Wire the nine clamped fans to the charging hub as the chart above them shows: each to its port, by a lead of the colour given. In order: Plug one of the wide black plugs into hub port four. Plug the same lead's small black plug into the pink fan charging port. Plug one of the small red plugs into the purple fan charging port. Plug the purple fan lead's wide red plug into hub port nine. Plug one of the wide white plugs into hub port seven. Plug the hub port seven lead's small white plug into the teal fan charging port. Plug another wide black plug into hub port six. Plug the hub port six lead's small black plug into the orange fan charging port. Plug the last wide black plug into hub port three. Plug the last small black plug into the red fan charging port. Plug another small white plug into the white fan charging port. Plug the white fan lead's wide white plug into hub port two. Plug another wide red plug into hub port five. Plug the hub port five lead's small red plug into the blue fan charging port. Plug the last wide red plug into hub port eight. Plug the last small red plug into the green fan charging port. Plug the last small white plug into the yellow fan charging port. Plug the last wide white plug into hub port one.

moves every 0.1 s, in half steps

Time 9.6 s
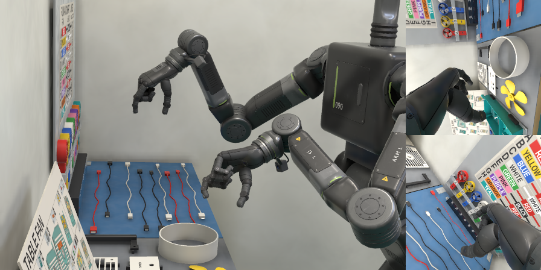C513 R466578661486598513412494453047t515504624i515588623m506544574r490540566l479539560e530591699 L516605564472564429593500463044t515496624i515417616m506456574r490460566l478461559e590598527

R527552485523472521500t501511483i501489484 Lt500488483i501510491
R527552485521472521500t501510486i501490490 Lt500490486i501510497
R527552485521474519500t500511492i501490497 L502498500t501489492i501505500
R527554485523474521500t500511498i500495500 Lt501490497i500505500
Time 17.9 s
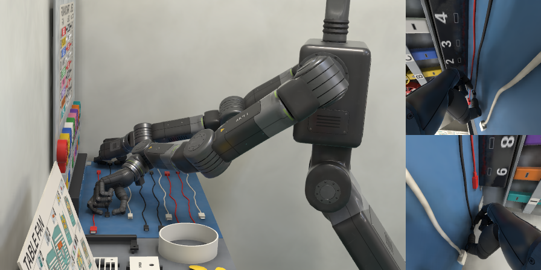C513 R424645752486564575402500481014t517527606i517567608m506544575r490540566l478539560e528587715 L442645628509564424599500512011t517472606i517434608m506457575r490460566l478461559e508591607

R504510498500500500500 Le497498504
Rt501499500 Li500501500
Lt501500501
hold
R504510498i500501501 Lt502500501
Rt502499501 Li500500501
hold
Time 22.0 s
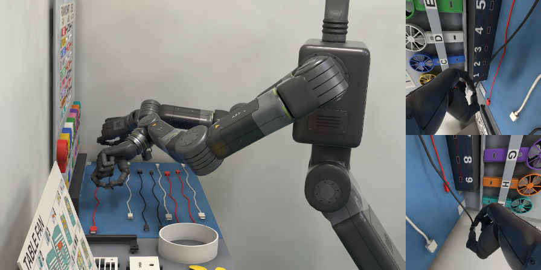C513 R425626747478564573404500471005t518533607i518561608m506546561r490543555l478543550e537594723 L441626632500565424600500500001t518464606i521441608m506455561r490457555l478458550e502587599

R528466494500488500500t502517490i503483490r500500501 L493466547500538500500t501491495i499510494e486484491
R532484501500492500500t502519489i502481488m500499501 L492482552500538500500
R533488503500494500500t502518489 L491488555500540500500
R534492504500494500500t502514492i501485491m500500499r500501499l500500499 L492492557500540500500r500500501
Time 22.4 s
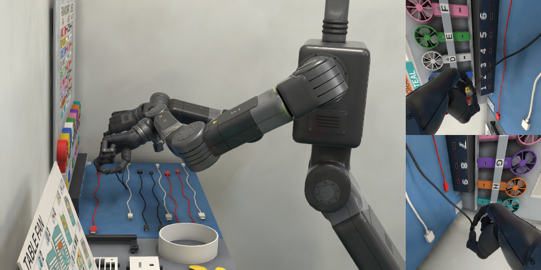C513 R431620746471564571407500463004t517533606i519560608m506545563r490543556l478542551e543597728 L438619643478564427596500471002t518464606i519441608m506454562r490457555l478458550e500585598

R535492506500494500500t502510495i501489494 L493492554500540500500t502489494i501511493l501500501
R535494506500494500500r500500499 L491492555500542500500t502490495i501510494
R534492504500496500500m500500501l500500501 L490492553502542499500t502489494i502511494
R533492503500496500500 L491492555502542499500
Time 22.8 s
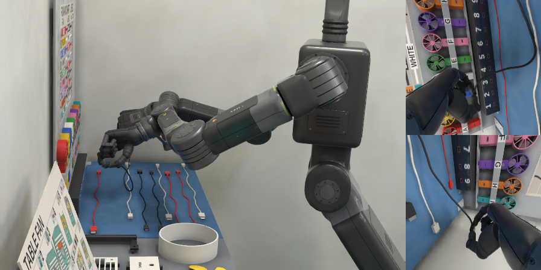C513 R437619747469564570409500459005t518533606i519560608m506545562r490544555l478542550e549600733 L435618654459564435584500446002t518464606i519441608m506454562r490457556l478458551e500584597

R536492503500494500500 L491490555503542501500t502486492i502513492
R534494504500494500500 L493492554501540502500t502484491i501515490
R536494503500494500500 L490492553501540502500t503482489i501517488
R534492504500494500500 L491492555500542500500t503480488i501519487e489482497
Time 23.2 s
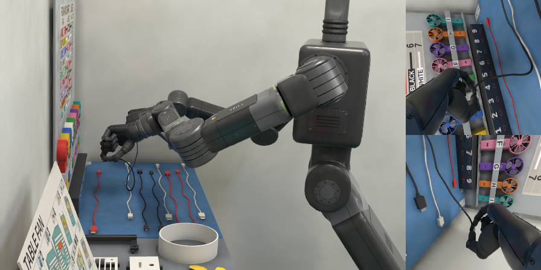C513 R443618749466564569410499456005t518533606i519560608m506545563r490543555l478542551e556601737 L433617666443564449567500426001t518464606i520441608m506454562r490457556l478458551e499582597

R534492504500494500500 L490490553502542499500t504478485i503521485
R534492504502496499500 L490490553502542499500
R535492502502494499500 L490492553502540499500
R535492502500494500500 L491492555500542500500
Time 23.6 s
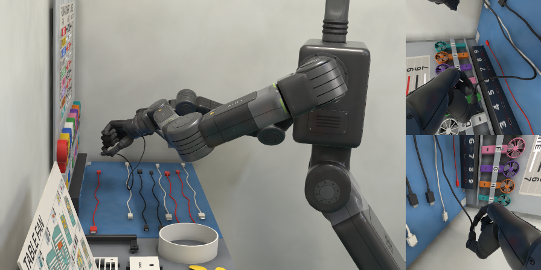C513 R450617749463564568412500452005t518533606i519560608m506545563r490543555l478542551e562601742 L430615678431564466544500410002t518464606i518441608m506454562r490457556l478458551e497579597

R534492504500494500500 L490492553500542500500
R534492504500494500500 L487492552503540501500
R534492504 L482496546503536501500
R536494503500496500500 L467508531502528499500
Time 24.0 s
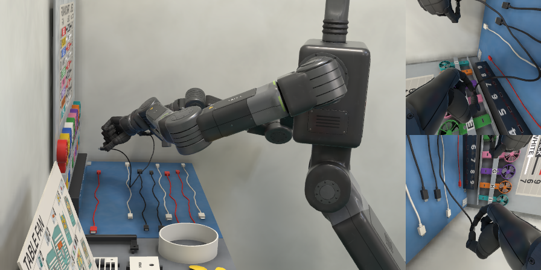C513 R456616751461564566414500449005t518533606i519560608m506545563r490543555l478542551e569601746 L427615689425564486519500402002t518464606i519441608m506454562r490457556l478458551e495575600

R533492503500494500500 L451518515502518499500
R534492504500494500500 L438524499
R531492504500494500500 L440522494501504502500
R526494502 L454514491
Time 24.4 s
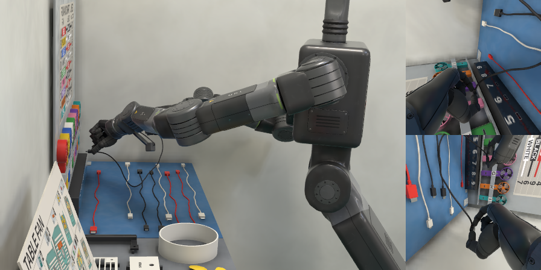C513 R462615752458564564416500446005t518533606i519560608m506545563r490543555l478542551e576600750 L416619691424564492511500401002t519464606i519441608m506454562r490457556l478458551e495572606

R518494499500498500500 L473506492
R510496497 L488498495t503479486i504519487
L497498495t502483489i503516490r500499499l500500499
Lt501488492i502512493m500500499r500499498
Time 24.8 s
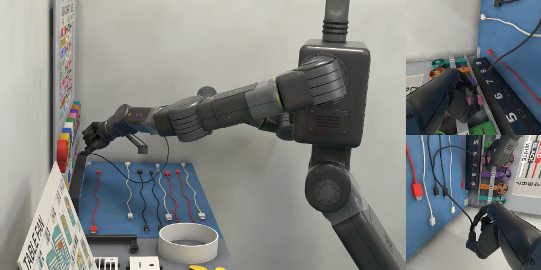C513 R465614752458564564416500445005t518533606i519560608m506545563r490543555l478542551e578599751 L412620690424564492510500401002t519464606i518441608m506454562r490457556l478458551e496571609

Lt501490494i502510495
Lr499500500
Lm500500501r500500501
hold
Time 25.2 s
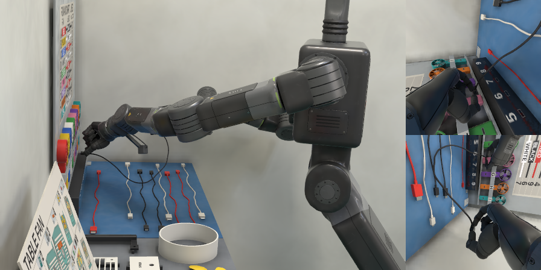C513 R465615752458564564416500445005t518533606i519560608m506545563r490543555l478542551e578599751 L412620690424564492510500401002t518464606i519441608m506455561r490456555l478458550e496571609

L504498495
hold
hold
hold
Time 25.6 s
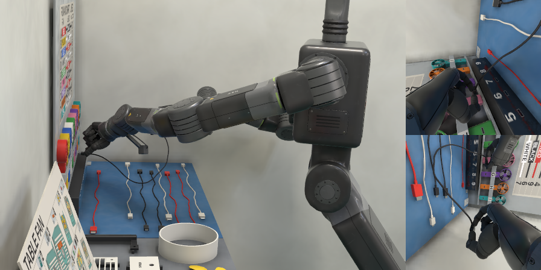C513 R465615752458564564416500445005t518533606i519560608m506545563r490543555l478542551e578599751 L413620690424564492510500401002t518464606i519441608m506454562r490456556l478458550e496571608

L496494497499500498500
L491492496
L488492495
L491496496
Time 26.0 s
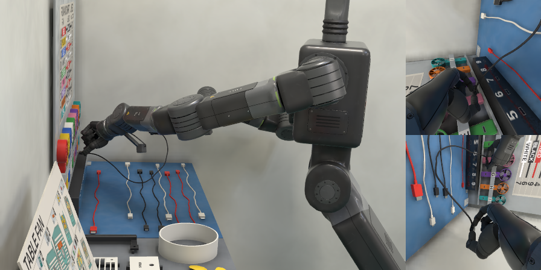C513 R465615752458564564416500445005t518533606i519560608m506545563r490543555l478542551e578599751 L411620690424565492510499401002t518464606i519441608m506454562r490456556l478458550e495569610

L494496494500500500500
L497496495
L499498498
L497498504
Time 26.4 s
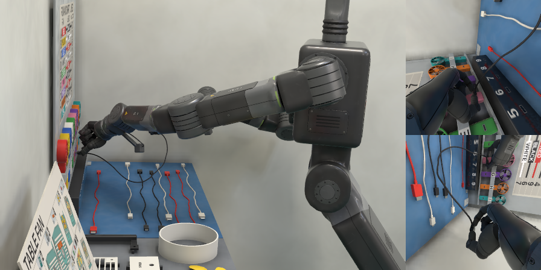C513 R465615752458564564416500445005t518533606i519560608m506545563r490543555l478542551e578599751 L410620689424565492510499401002t519464606i519441608m506454562r490456556l478458550e495569610

L497498499
L498498492
L499498494t502487493i502512493l500501501
R501496497 L496500497t502485491i503514491
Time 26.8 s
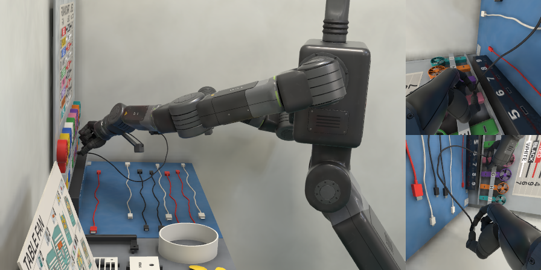C513 R465615752458564564416500445005t518533606i519560608m506545563r490543555l478542551e578599751 L409620690424565492510499400002t519464606i519441608m506454562r490456556l478458550e496569611

L495500491507504501500t502483490i503516490
L496500484514506501500t502481488i504518489
L495504487513502502500t502479486i505520487
L493506495505494502500t502478485i505521486
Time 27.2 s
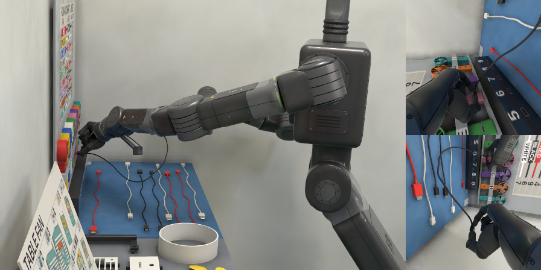C513 R465614752458564564416500445005t518533606i519560608m506545563r490543555l478542551e578599751 L409620690424564498507506400002t519464606i518441608m506454562r490456556l478459551e495570608

L491500500493490499500
L491492500485490497500
L490496494480496497500
L491502487483504498500
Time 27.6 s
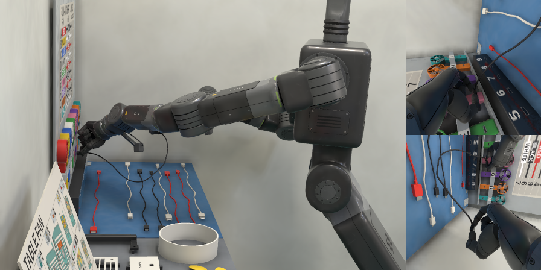C513 R465614752458564564416500445005t518533606i519560608m506545563r490543555l478542551e578599751 L409620690425565490512498401002t521464606i518441608m506454562r490456556l478459551e497568614

L489500488488508499500
Rt503511494r500500501 L489494492498508501500
L488498490510502502500
L488504486515496503500
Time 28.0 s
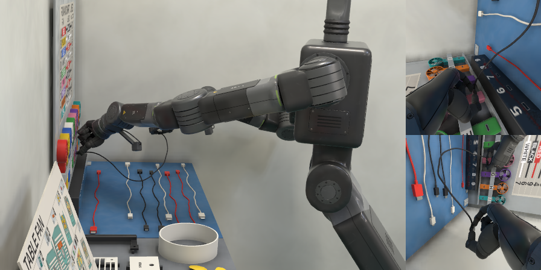C513 R465614752458564564416500445005t519533606i519560608m506545563r490543556l478542551e578599751 L408619690424565492508496400002t521464606i518441608m506454562r490456556l478459551e496567615

L489506488
L491500491503496501500
hold
hold
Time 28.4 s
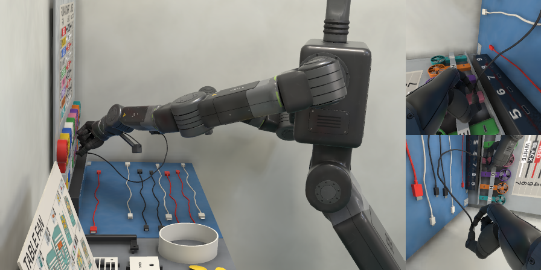C513 R465614752458564564416500445005t519533606i519560608m506545563r490543556l478542551e578599751 L408620690424565493510500400002t521464606i518441608m506454562r490456556l478459551e496569613

hold
hold
hold
L494496494t499480487i504519487
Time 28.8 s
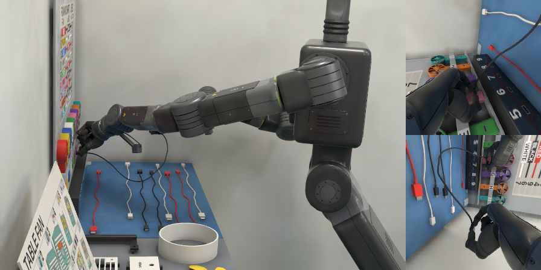C513 R465614752458564564416500445005t519533606i519560608m506545563r490543556l478542551e578599751 L408620690424565493510500400002t521464606i518441608m506454562r490456556l478459551e496569613

L495496496t499490495i502510495
L498496496t500501500i500501500
L501498497i499499500e497492499
L505500497t500502500i499498500
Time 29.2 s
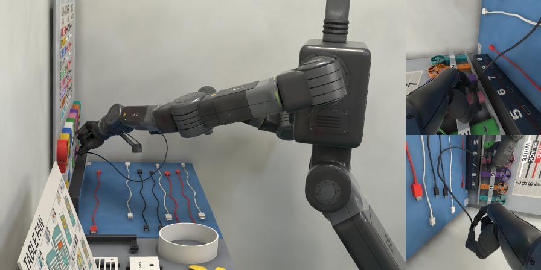C513 R465614752458564564416500445005t519533606i519560608m506545563r490543556l478542551e578599751 L408619690424565493510500401002t521465606i518441608m506454562r490456556l478459551e496568613

L510502497t500503501i500497500
L520504499499500498500
L525504500t500501500
L525502500t499500500m500501504r500502503l501501503
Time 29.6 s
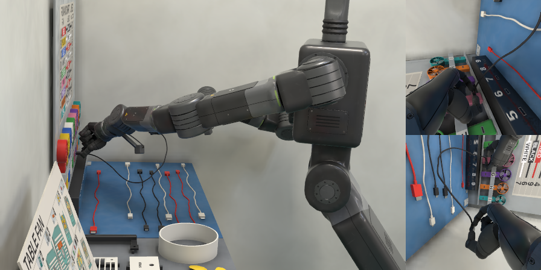C513 R465614752458564564416500445005t519533606i519560608m506545563r490543556l478542551e578599751 L410621690424565492510500401007t521468606i518438608m506454562r490456556l478459551e496569611

L521500500t498500500m500501506r500501503
Rt501511494i501490495 Lt497501500m500500506r500501505l501502506
L506498499m500500506r500501503
Lm500501505r500503504l500500503
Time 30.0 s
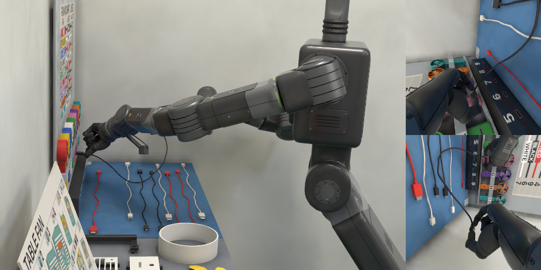C513 R465614752458564564416500445005t519533606i519560608m506545563r490543556l478542551e578599751 L413621690424565492510500401007t518468606i518438608m506455570r490458561l479461557e496570609

Lm500501504r500502503l500500502
Lr500501503
Lt499495500i500505500m500500502r500500503l501500502
hold
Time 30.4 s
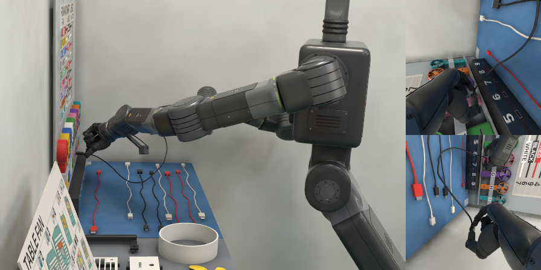C513 R465614752458564564416500445005t519533606i519560608m506545563r490543556l478542551e578599751 L413621690424565492510500401003t517466606i518440608m506457574r490460565l479461559e496570609

Li501505499
hold
Lt500499500i500502500
Lt500501500
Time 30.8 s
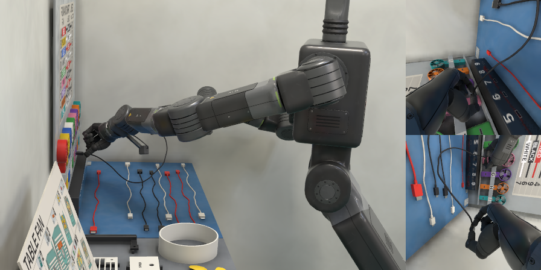C513 R465614752458564564416500445005t519533606i519560608m506545563r490543556l478542551e578599751 L413621690424565492510500401000t517463606i519444608m506456575r490460566l479461560e496570609

Lt501500498i501503498m500500499r500500499l500500499
Lt501500500i500500499m499500500r500499500l500501500
Lt500499499i500502499
Lt500495498i500505498m500500497r500499498l500500498
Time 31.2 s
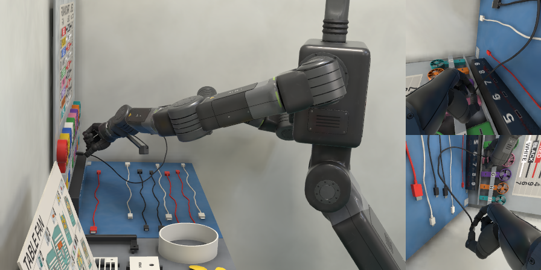C513 R465614752458564564416500445005t519533606i519560608m506545563r490543556l478542551e578599751 L413621690424565492510500401000t518463605i519445607m506457574r490459566l479461560e496570609

L501498497t501492496i502508496r500500497l501500497
L496496497t501493497i501507497m500500497r500500497
L493496495t499500501i499497501m500500502r500500502l500500502
L490494494t499500502m500500503r500500502l500500502
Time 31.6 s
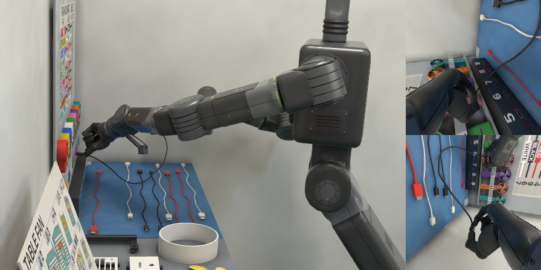C513 R465614752458564564416500445005t519533606i519560608m506545563r490543556l478542551e578599751 L412621690424565492510500401000t518462605i519445607m506457572r490459565l479461558e496570609

Rt500511494 L488496490i499496502
L488496490501500502500r500500501l500500501
L483496489
L487496493
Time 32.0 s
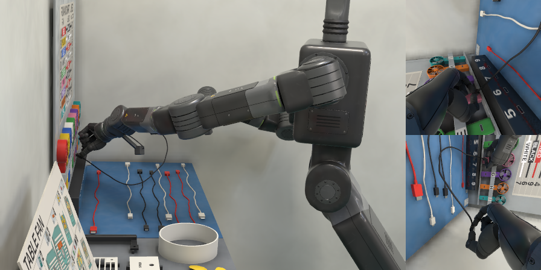C513 R465615752458564564416500445005t518533606i519560608m506545563r490543556l478542551e578599751 L409621689424565492510500401000t517462607i518443609m506456574r490459566l479461560e496569610

L493494499i500501500
L500500500t500500499i500501499
hold
L505500497
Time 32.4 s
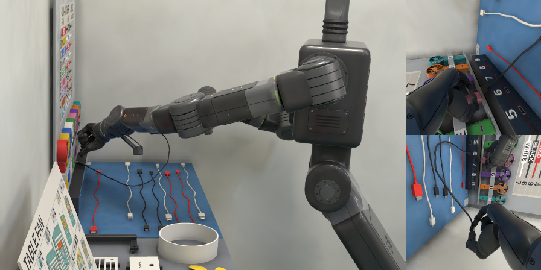C513 R465614752458564564416500445005t518533606i519560608m506545563r490543556l478542551e578599751 L409621689424565492510500401000t517462606i518443608m506456574r490459566l479461560e496569612

L504496495
hold
L503496496
hold
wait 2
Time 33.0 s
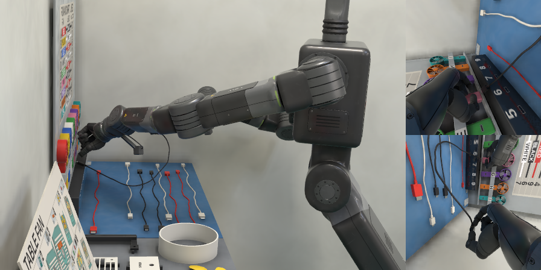C513 R465614752458564564416500445005t518533606i519560608m506545563r490543556l478542551e578599751 L409621689424565492510500401000t517462606i518443608m506456574r490459566l479461560e496569611

R518462495 L505498497t500504500i499497500
R533428494499502498500 L508498498t500509501i499491500
R544402493499504498500t501512493i501489494 L511498499t500511501i499490500
R544404490502506499500 L513496500
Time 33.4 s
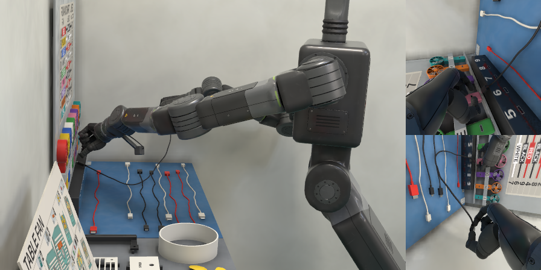C513 R470604751459565564416500446005t518533606i518560608m506545563r490543556l478542551e579595755 L410621689424565492510500401009t517470607i518436608m506456574r490459566l479461560e496569610

R543404491502506499500t501514492i502486493 L521490500t500504500
R543404491500506500500t501516490i503484491 L528482501
R543402491500506500500t502519489i504482489 L538470503
R545404492500506500500t502521487i504480487 L552462504
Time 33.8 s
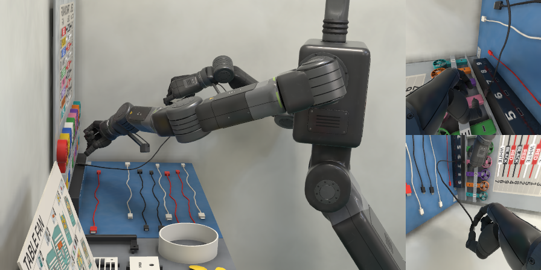C513 R478586750461564566414500449005t518533606i519560609m506545563r490543556l478542551e578590759 L415618690424565492510500401014t517474607i517433608m506456574r490459566l479461560e495571605

R545418494499506498500t502523485i503479485 L570458503
R542436498499506498500 L582460504500498500500
R540478503 L581466502e496506475
R540516511502504499500t503521487i504480487 L570476503499496498500
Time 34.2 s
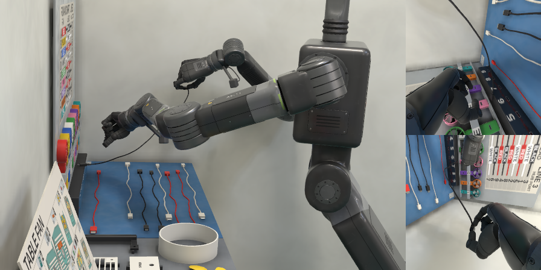C513 R486574750464565567412500452005t518533606i519560609m506545563r490543556l478542551e578584763 L429611691424564492511500401014t517474607i517433608m506456574r490459566l479461560e494573598

R541552517500506500500t502517490i503484490m500500499r499500499l500500499 L546486501
R539566522500506500500t501512493i502488493m500500498r499501498 L523492501
R539574522500506500500t500511494i502490495m500500499r500500499 L505496497500500500500
R539576522502506499500l501500500e585520484
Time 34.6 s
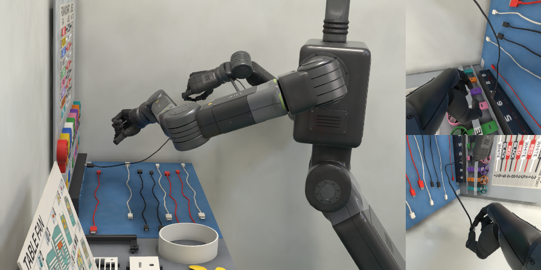C513 R494586754466565568411500455005t518533607i518560609m506545561r490544555l477542550e593587763 L435609691424565491512500401014t517474607i517433608m506456574r490459566l479461560e494573596

R540574519m500500501e581522477 L501498497
R540574519500504500500e577520475
R538574520500506500500e574518474
R535568520e565514472
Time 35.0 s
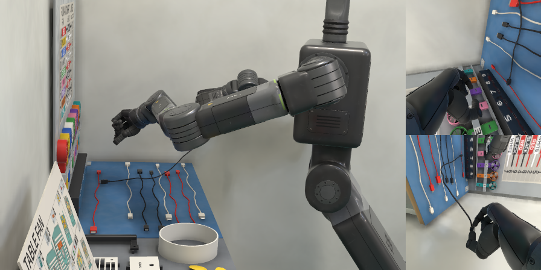C513 R501601759468565569409500458005t518533606i518560609m506545562r490543555l478542550e608591758 L435609691424565491512500401014t517474607i517433608m506456574r490459566l479461560e494573596

R528552514502504499500
R519536510
R509516504
R504506500
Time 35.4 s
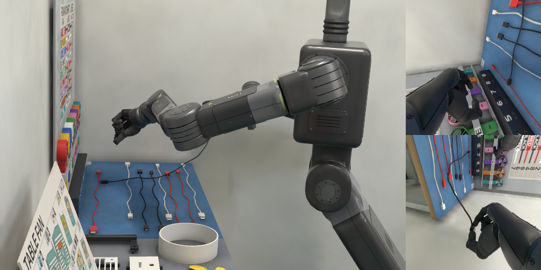C513 R505609761470564570409501460005t518533606i518560609m506545562r490543555l478542550e615592755 L435609691424565491512500401014t517474607i517433608m506456574r490459566l479461560e494573596

hold
hold
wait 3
R498498496 L499498498
hold
